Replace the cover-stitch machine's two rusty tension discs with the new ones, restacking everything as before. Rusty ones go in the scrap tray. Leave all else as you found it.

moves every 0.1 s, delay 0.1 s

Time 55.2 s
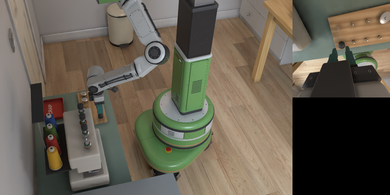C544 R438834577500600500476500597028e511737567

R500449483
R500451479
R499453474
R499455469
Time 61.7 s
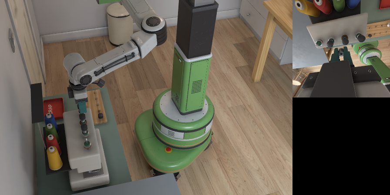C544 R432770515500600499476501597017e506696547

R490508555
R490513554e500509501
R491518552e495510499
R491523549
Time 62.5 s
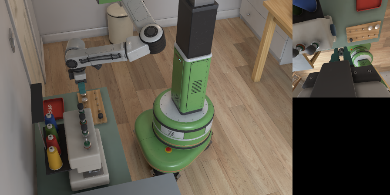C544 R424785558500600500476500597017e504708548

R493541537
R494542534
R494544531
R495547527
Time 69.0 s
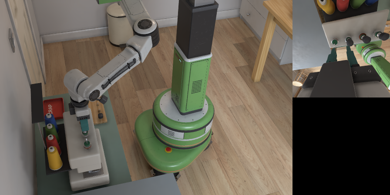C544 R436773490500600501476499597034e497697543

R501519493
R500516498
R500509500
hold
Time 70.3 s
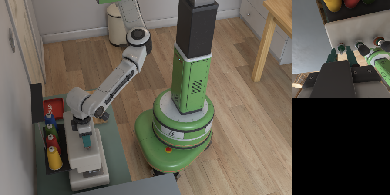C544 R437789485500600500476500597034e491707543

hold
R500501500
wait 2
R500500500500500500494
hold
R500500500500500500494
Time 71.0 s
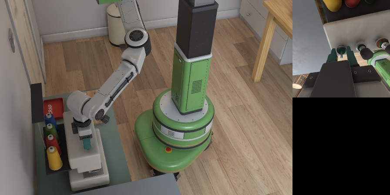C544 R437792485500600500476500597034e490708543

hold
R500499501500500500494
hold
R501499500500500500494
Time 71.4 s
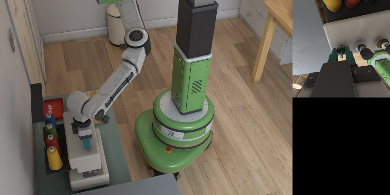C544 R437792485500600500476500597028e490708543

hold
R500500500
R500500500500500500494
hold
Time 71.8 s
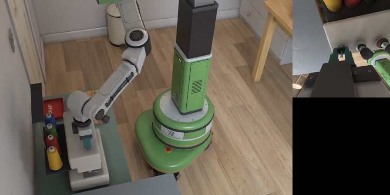C544 R437792485500600500476500597024e490708543

R500500500500500500494
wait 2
R500495501
R500488501
R500476500
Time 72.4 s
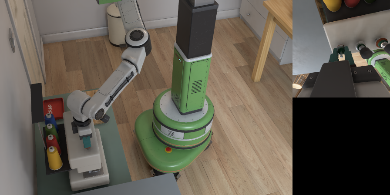C544 R437790485500600500476500597023e490708543

R500467501
R503467506
R506473513
R511484524e526487508
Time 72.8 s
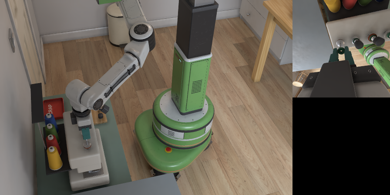C544 R438778487500600500476500597023e494702543

R514493534e533491513
R517500543e537495517
R518503549e537497519
R515507552e534500520
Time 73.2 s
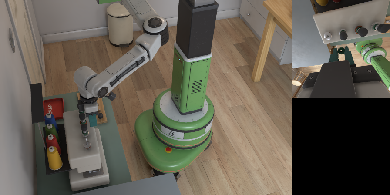C544 R444775502500600499476501597023e507698548

R512511552e529503519
R508516552e523506517
R504519551e517508514
R499522549
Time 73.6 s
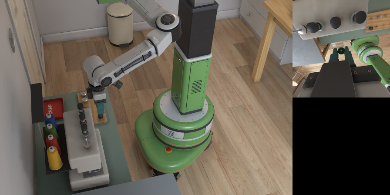C544 R449781524500600500476500597023e520698555

R496525547
R493528546
R490530545
R489530543
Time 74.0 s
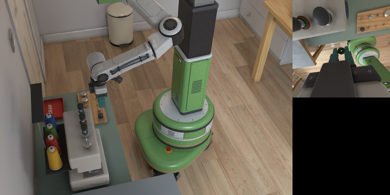C544 R447792544500600500476500597023e524705560

R489530543
R489530543
R489531543
R489531543
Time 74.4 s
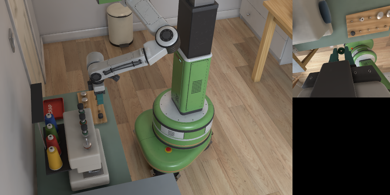C544 R442805562500600500476500597023e521717561

R489531543
R490532542
R490534539
R491539533
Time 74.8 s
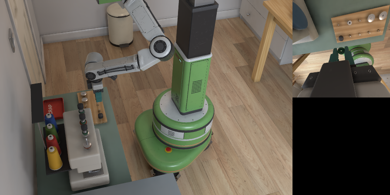C544 R438819580500600500476500597023e515730565

R493543526
R496542517
R499538509
R500528503
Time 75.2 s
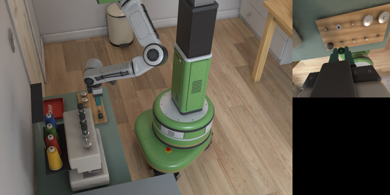C544 R436837590501600500476500597023e509742570

R500517500
R500507500
hold
hold
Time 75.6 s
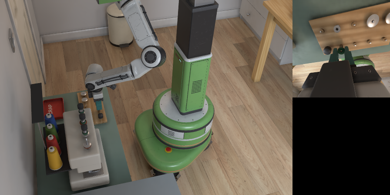C544 R436844590500600500476500597023e507746571

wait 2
R500505500
R500510500
R500511500
R500509499
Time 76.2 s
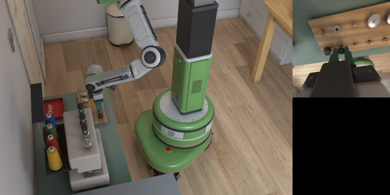C544 R436846590500600500476500597023e506747572

R500507500
R500505500
R500503500
hold
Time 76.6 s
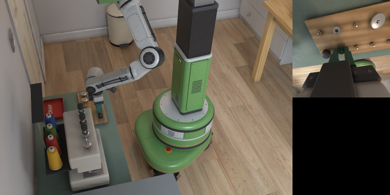C544 R436849590500600500476500597023e505748573

hold
R500500500500500500510
R500500500500500500509
hold
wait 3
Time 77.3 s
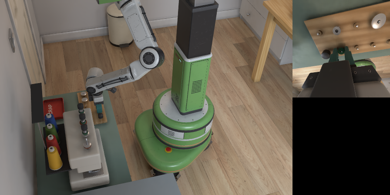C544 R436849590500600500476500597027e505748573

hold
hold
R500494500500500500510
R501486500
R501473498
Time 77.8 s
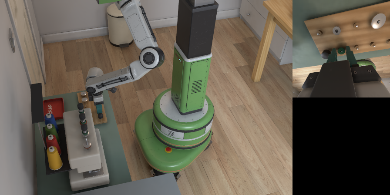C544 R436849590500600500476500597032e505748572

R500463494e512484492
R500455487
R500451480
R501452472500500500500
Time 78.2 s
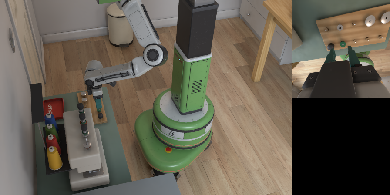C544 R436834587500600500476500597042e509741569

R501455467
R501457464
R500457463
R500458462
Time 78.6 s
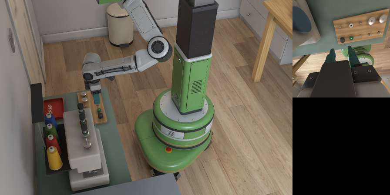C544 R436814574500600500476500597042e513728562

R501458462
R501458463
R501458462
R501461460
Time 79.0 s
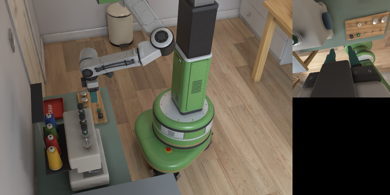C544 R436796558500600500476500597042e516714557

R501464457
R501468454
R501473451
R501479449
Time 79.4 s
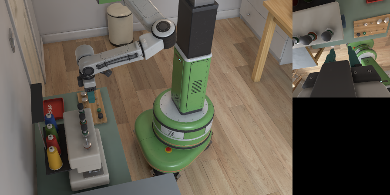C544 R436780540500600500476500597042e516704553

R501484447
R502489445
R502494445e482495489
R501498444e477496487
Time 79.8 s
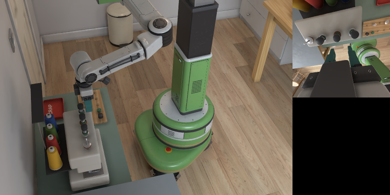C544 R437773517500600501476500597042e511700550

R501500444
R501501449
R502503456
R501511469
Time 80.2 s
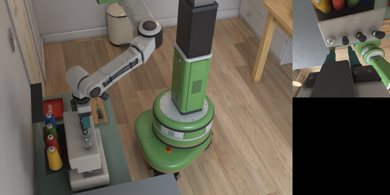C544 R437772494500600501476499597042e500700545

R500518482
R500519492
R500515498
R501508500
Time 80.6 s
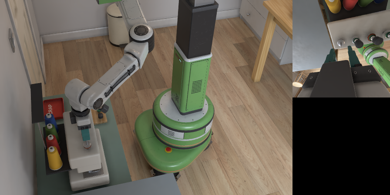C544 R437778485500600501476499597042e493704543

hold
hold
hold
hold
R499505500e498498499
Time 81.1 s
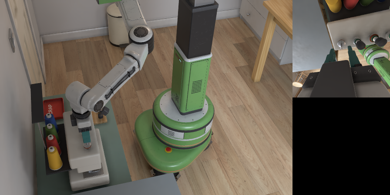C544 R437780485500600500476500597042e493705543

R499512501e497503500
R499522501e495511501
R500528500
R500525500
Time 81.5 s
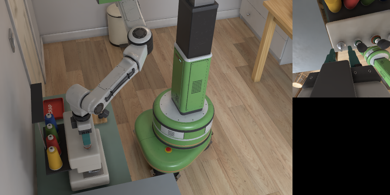C544 R437786485500600500476500597042e492707543

R500516500
R500507500
hold
hold
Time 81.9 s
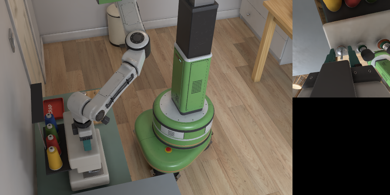C544 R437793485500600500476500597042e490711544

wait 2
R500500501500500500494
hold
R501500500500500500494
hold
R500499500500500500494
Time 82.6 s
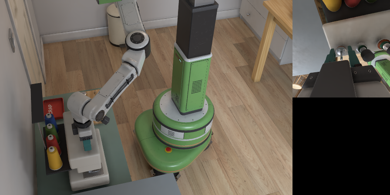C544 R437793485500600500476500597038e490711544

hold
hold
R500500500500500500494
hold
R500500500500500500494
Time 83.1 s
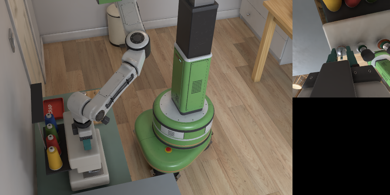C544 R437793485500600500476500597032e490711544

hold
R500500501500500500494
hold
hold
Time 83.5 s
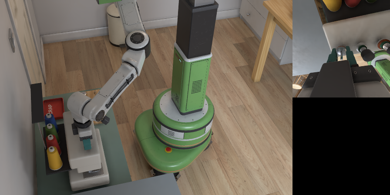C544 R437793485500600500476500597031e490711544

hold
R500494500
R500487500
R501475500
R500466501
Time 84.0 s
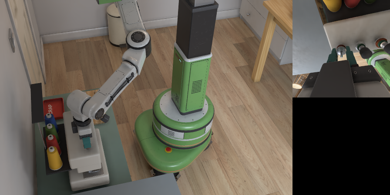C544 R437790485500600500476500597031e491710543

R499465505e510480499
R497472513e511482500
R496482525e517488504
R493492537e519494506
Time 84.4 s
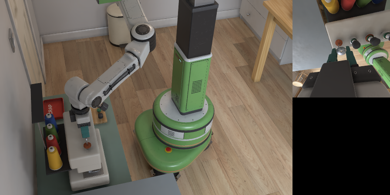C544 R436777489500600500476500597031e495702543

R491498547e520498508
R490499552e519498508
R490500554
R490500555
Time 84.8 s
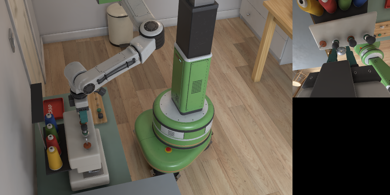C544 R433776509500600499476501597031e503700546

R489500555
R490500555e505501503
R490500554e502500501
R490501554e499503500
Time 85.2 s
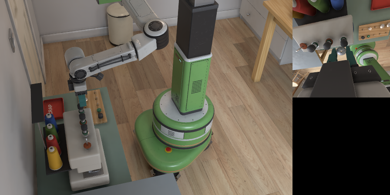C544 R429776532500600500476501597031e508701548

R490506554e494508499
R490511553
R490517551
R491523549
